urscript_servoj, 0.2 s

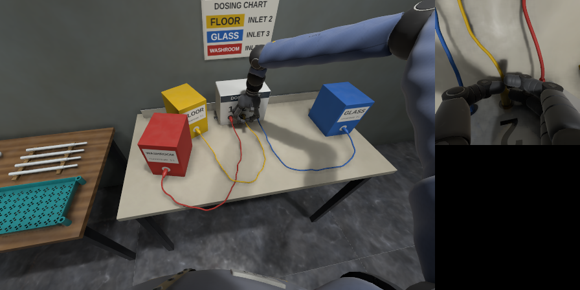R joints 102 27 -120 86 -59 13 62, 880 -142 50, 4 10 -99, 3 99 10, 0, tips 0 -16 160, 15 2 159, -15 12 160. Torso joints 673. Base. Head 0 48. Camera 136 -4 686, 66 1 -75, 1 -100 0
servoj([1.7859, 0.4695, -2.1020, 1.5071, -1.0375, 0.2263, 1.0888])
rq_move(255)
set_thumb([0.000, -0.016, 0.160])
set_index([0.015, 0.002, 0.159])
set_middle([-0.015, 0.012, 0.160])
set_torso([0.673])
set_base([0.000, 0.000, 0.0000])
set_head([0.0073, 0.8408])

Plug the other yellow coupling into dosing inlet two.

servoj([1.7863, 0.4686, -2.1017, 1.5055, -1.0388, 0.2287, 1.0888])
set_thumb([0.000, -0.005, 0.151])
set_index([0.015, -0.001, 0.155])
set_middle([-0.015, 0.005, 0.155])
set_head([0.0076, 0.8393])
